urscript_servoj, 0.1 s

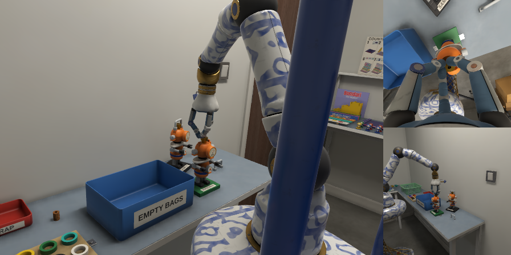R joints -8 25 -20 97 10 59 110, 526 -59 1004, 1 0 -100, -58 -81 -1, 9, tips 0 -12 146, 13 -1 144, -11 -6 141. Torso joints 539. Base. Camera -282 422 1305, 85 -45 -28, -46 -89 6
servoj([-0.1370, 0.4355, -0.3464, 1.6969, 0.1754, 1.0247, 1.9268])
rq_move(239)
set_thumb([0.000, -0.012, 0.146])
set_index([0.013, -0.001, 0.144])
set_middle([-0.011, -0.006, 0.141])
set_torso([0.539])
set_base([0.000, 0.000, 0.0000])

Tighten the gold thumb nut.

servoj([-0.1345, 0.4276, -0.3491, 1.7043, 0.1676, 1.0339, 1.9180])
rq_move(245)
set_thumb([0.000, -0.010, 0.145])
set_index([0.008, 0.005, 0.145])
set_middle([-0.011, 0.006, 0.145])
set_base([0.000, 0.000, 0.0005])
